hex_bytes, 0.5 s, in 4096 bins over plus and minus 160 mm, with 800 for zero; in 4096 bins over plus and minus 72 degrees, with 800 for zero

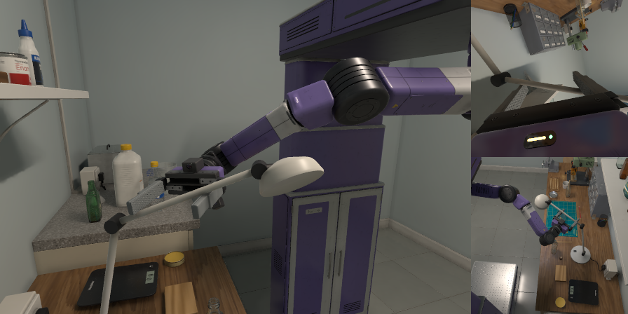R -117 176 411, -29 8 -95, 95 -8 -30, 110. Camera 589, 0 22 98, 100 0 0

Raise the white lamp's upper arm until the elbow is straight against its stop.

65676C7FB7E6865A0E000
